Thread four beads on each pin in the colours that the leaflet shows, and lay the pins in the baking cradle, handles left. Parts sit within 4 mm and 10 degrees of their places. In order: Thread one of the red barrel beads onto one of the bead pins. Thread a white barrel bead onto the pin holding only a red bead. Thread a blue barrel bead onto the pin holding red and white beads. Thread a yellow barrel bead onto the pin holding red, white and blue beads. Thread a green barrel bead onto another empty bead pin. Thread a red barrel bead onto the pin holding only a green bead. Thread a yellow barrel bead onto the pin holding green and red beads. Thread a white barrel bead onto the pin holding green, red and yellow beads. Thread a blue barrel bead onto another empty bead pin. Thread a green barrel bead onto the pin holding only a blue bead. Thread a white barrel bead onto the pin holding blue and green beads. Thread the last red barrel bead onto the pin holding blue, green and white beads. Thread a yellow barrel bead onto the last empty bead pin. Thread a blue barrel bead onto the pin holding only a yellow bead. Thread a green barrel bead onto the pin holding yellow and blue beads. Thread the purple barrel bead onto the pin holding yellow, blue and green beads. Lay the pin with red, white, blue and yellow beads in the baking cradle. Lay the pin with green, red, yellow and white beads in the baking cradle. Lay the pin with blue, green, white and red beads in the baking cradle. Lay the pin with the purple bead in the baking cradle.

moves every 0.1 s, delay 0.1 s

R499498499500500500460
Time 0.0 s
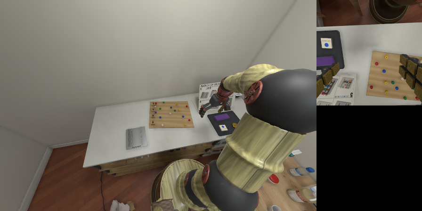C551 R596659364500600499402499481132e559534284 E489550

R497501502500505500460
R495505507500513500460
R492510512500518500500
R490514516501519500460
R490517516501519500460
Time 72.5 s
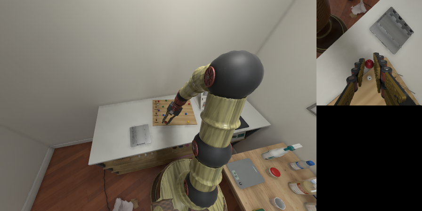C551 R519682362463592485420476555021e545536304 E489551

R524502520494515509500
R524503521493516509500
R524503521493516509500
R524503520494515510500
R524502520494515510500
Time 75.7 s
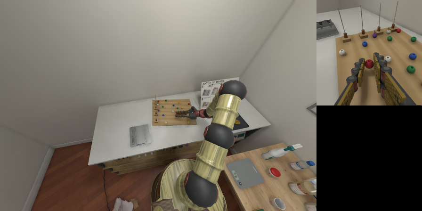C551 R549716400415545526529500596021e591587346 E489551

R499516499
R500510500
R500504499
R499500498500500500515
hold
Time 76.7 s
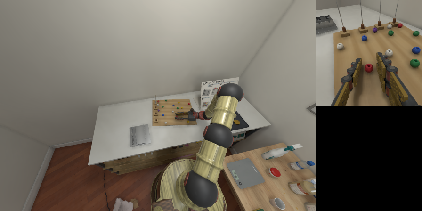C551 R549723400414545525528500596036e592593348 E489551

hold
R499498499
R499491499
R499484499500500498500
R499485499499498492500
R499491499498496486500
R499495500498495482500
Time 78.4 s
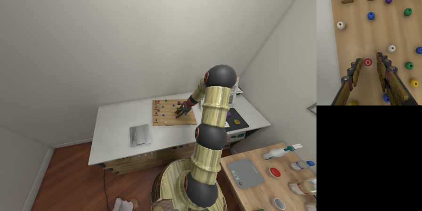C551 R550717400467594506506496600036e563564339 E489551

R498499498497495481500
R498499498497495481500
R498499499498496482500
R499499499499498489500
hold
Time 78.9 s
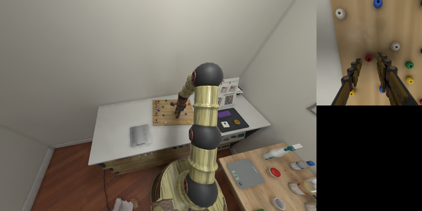C551 R549717400498600500497499600036e550562338 E489551

hold
hold
R500498499
R500500499
R499509499500499499500
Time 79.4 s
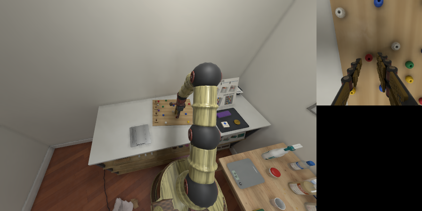C551 R549717400499600500497500600036e548562338 E489551

R499517498
R499516498500500500500
R500509499
R501503498
hold
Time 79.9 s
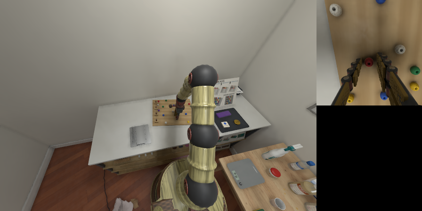C551 R549724399500600500497500600036e548566342 E489551

hold
R500498500500500500480
hold
hold
hold
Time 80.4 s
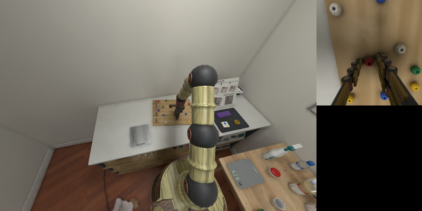C551 R549724400500600500497500600036e548566342 E489551

hold
hold
hold
hold
R499496499
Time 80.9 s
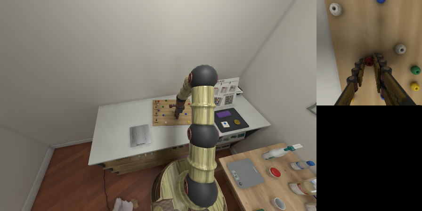C551 R549724399500600500497500600020e548566342 E489551

R497485498500500500495
R493473497
R483465494
R473464491
R466466490
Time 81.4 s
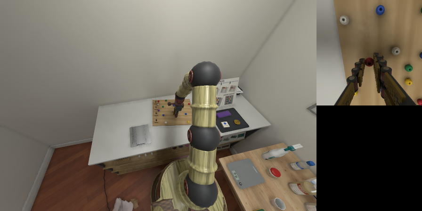C551 R544713398500600500497500600020e546560336 E489551

R463468490
R463470489
R463470489
R463469490
R462470490
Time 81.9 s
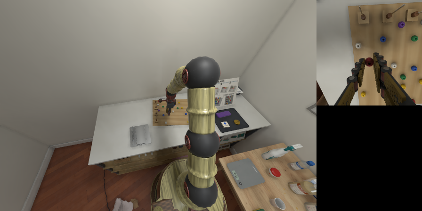C551 R524697393501600500497500600020e537549324 E489551

R460474490
R459479492
R463486495
R471492497
R484496498
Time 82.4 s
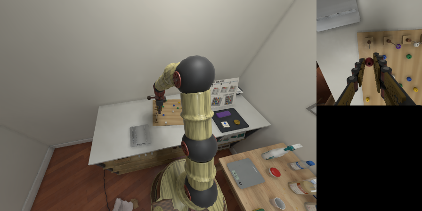C551 R504686389501600500497500600020e529544316 E489551

R496498499
hold
hold
hold
hold
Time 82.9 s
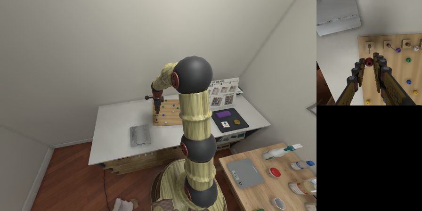C551 R501686389500600500497500600020e527545315 E489551

hold
R502498499
hold
hold
hold
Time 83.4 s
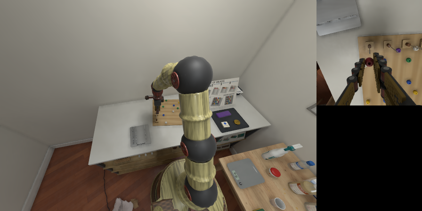C551 R501686389500600500497500600020e527545315 E489551

R497504500
R492510501
R494511501
R498508500
hold
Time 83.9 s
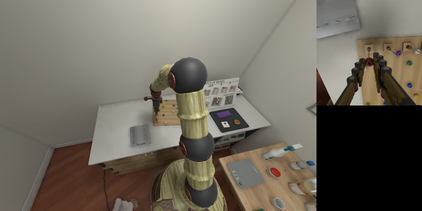C551 R499690390501600499497501600020e525547318 E489551

R502500498
hold
hold
R501502500
R501507500
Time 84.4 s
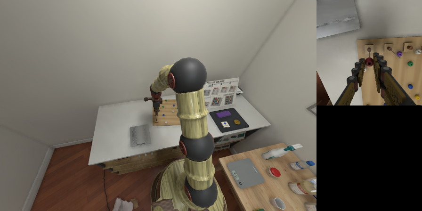C551 R499691389500600500497500600020e525547319 E489551

R501513499
R501517499
R501526499
R501533499
R501536499
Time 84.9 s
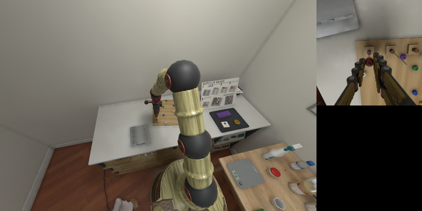C551 R499702390501600499497501600020e523552324 E489551

R501534500
R501524499
R501511499501500501516
R502502498
hold
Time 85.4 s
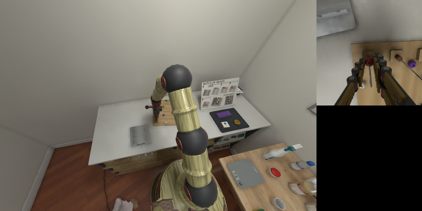C551 R499715389500600500497500600020e520560331 E489551

hold
hold
hold
hold
hold
R516496499
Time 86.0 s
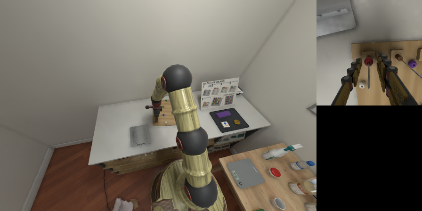C551 R499715389500600500497500600036e520560332 E489551

R532494498
R545494493
R549497487
R540504485
R526510487500500499500
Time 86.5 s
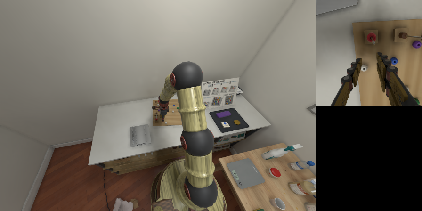C551 R516714387499600500497500600036e530556330 E489551

R512508492
hold
hold
R501498499
hold
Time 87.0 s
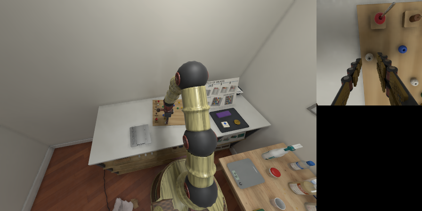C551 R522717383500600500497500600036e533557331 E489551

hold
hold
R501499500
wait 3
R500508499
R499518499
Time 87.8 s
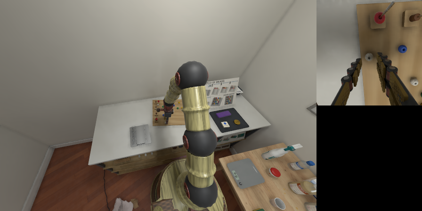C551 R522717384500600500497500600036e533557332 E489551

R499517499
R500509500
R501503499
hold
hold
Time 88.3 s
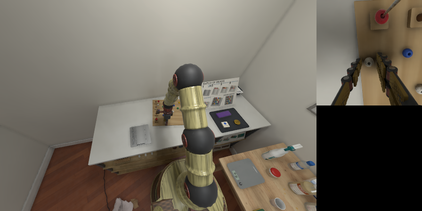C551 R522724383500600500497500600036e531561336 E489551

R501498500500500500480
R501498500
hold
hold
hold
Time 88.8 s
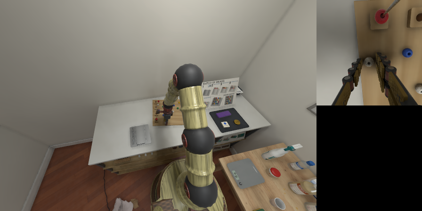C551 R522724384500600500497500600029e531561336 E489551

hold
hold
R501499499501500500495
R501496499
R500484499
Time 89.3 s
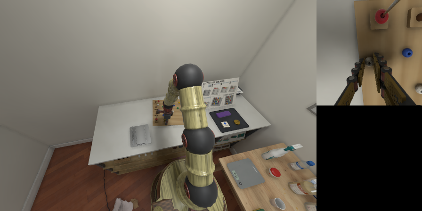C551 R522724384500600500497500600020e531561336 E489551

R498470501
R495457503
R491451505
R486450507
R481451509
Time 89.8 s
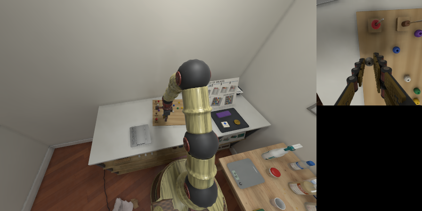C551 R519708385500600501497499600020e532552326 E489551

R475455509
R470461507
R468473504499500501500
R471486501
R483494500
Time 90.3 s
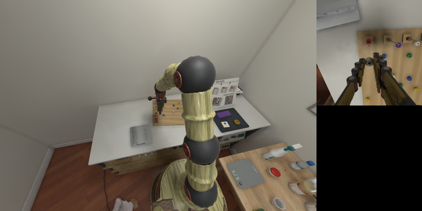C551 R505687389501600500497500600020e528545316 E489551

hold
hold
hold
hold
hold
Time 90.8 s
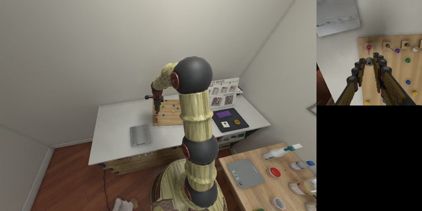C551 R501685389500600500497500600020e527545315 E489551

R500499499
hold
hold
hold
R498504499
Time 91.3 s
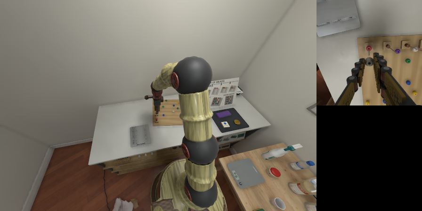C551 R500686389500600500497500600020e527545315 E489551

R496509499
R497511499
R499508499
R501503499
hold
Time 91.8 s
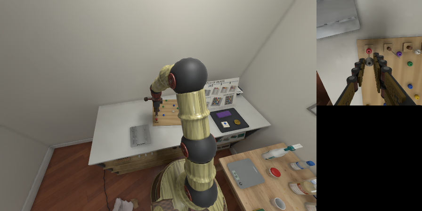C551 R499690389500600500497500600020e525547318 E489551

hold
hold
R501503499
R501509499
R501517499
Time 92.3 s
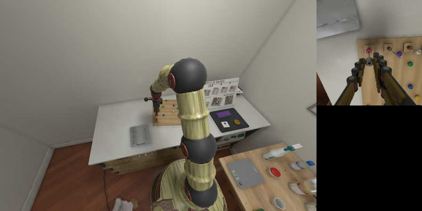C551 R499692389500600500497500600020e525547319 E489551

R501524500
R502534500
R502540500
R501530499
R501513499501500500516
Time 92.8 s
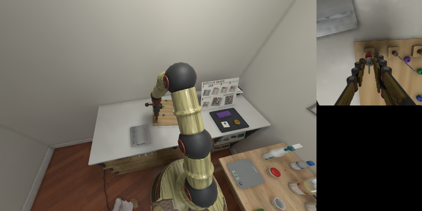C551 R499709389500600499497501600020e522555327 E489551

R501502498
hold
hold
hold
hold
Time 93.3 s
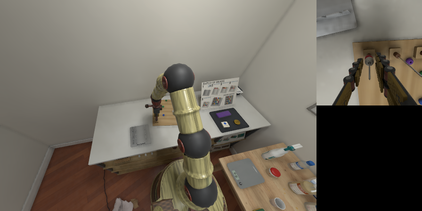C551 R499711389500600500497500600034e521557329 E489551

hold
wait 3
R502498499
hold
hold
hold
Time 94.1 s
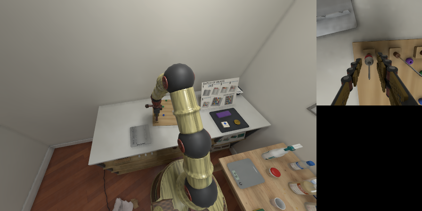C551 R499711389500600500497500600036e521557329 E489551

R512496500
R525495503
R533497510
R534500518
R527506527
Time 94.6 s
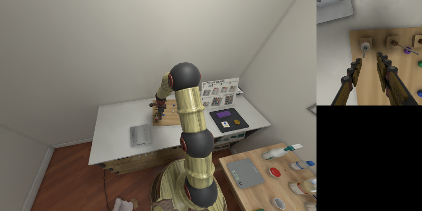C551 R509710393500600500497500600036e526557330 E489551

R518512532
R510514527
R506512518
R504506508
hold
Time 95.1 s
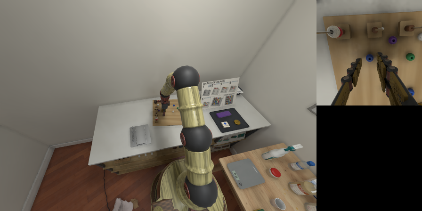C551 R517717405500600499497501600036e530565339 E489551

hold
hold
R500509499
R500518500
R501518499
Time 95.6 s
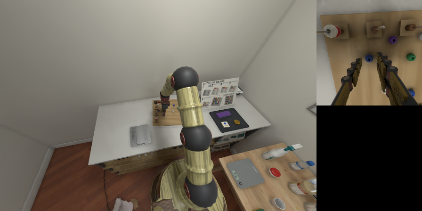C551 R516720406500600500497500600036e530567341 E489551

R501509499
R501502499
hold
hold
R501498499500500500480
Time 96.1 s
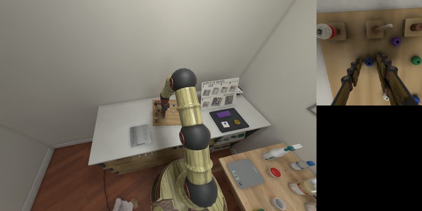C551 R516724406500600500497500600036e529570343 E489551

hold
hold
hold
hold
hold
hold
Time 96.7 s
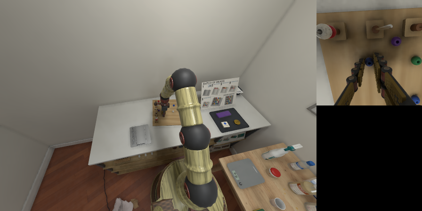C551 R516724405500600500497500600020e529570343 E489551

hold
R501491499500500500495
R500477497
R498463493
R495454487
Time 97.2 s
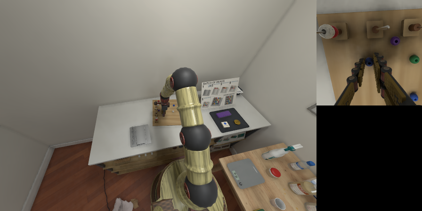C551 R516720405500600500497500600020e530567340 E489551

R492452481
R490453476
R486456474
R481458474
R477465479
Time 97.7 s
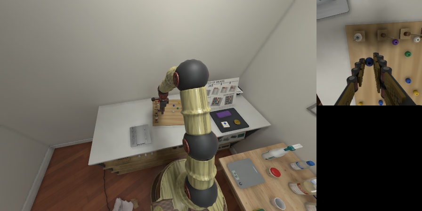C551 R511696395500600501497499600020e530551324 E489551

R474477487
R479488494
R490496498
hold
hold
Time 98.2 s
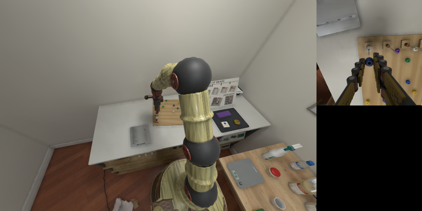C551 R501685390501600500497500600020e527545316 E489551

hold
hold
hold
R500499499
hold
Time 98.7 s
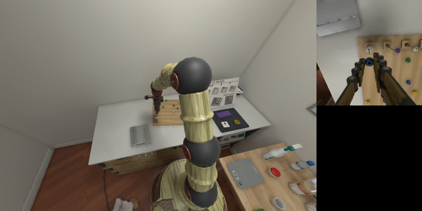C551 R500686389501600500497500600020e527545315 E489551

hold
hold
R498503499
R496509499
R497511499
R500508499
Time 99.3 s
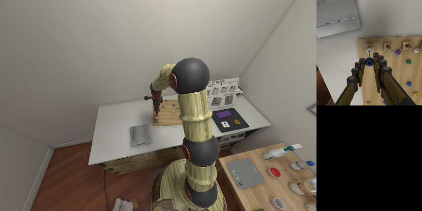C551 R499688389501600500497500600020e525547317 E489551

R502503499
hold
hold
hold
R500503499
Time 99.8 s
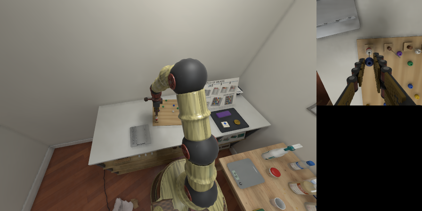C551 R499690389500600500497500600020e525547318 E489551

R500508500
R501513500
R501517499
R501524499
R501528500501500501500
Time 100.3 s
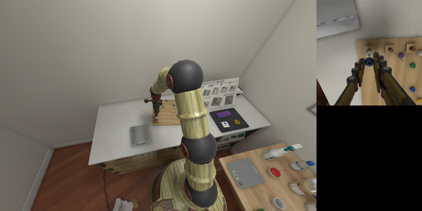C551 R499697389501600500497501600020e524550321 E489551

R501522499
R501511499501500500516
hold
R501499499
hold
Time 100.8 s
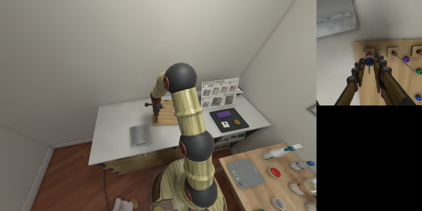C551 R499706389501600500497500600020e522555326 E489551

hold
hold
hold
hold
hold
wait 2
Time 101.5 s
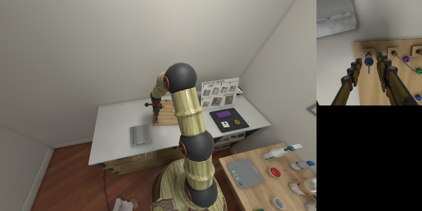C551 R499706389501600500497500600036e522555326 E489551

hold
R502498500
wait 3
R515497499
R531496499
R544496499
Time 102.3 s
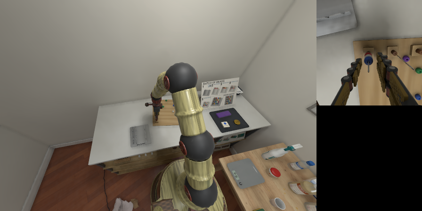C551 R501706389501600500497500600036e523555326 E489551

R550498498
R552501498
R551504497
R551505497
R552506497
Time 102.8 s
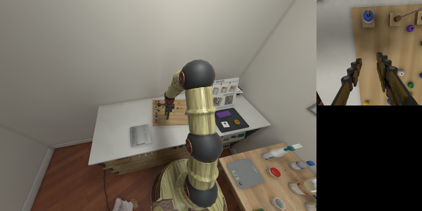C551 R526707389500600500497500600036e536553326 E489551

R552506496
R552506496
R552506496
R551507496
R551508496
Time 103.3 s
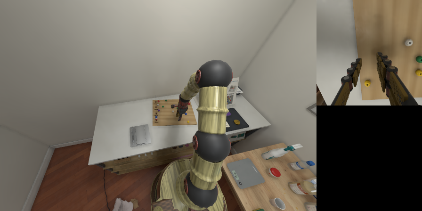C551 R554711388499600500497500600036e551554328 E489551

R549509497
R539511498
R526511498
R512507498
hold
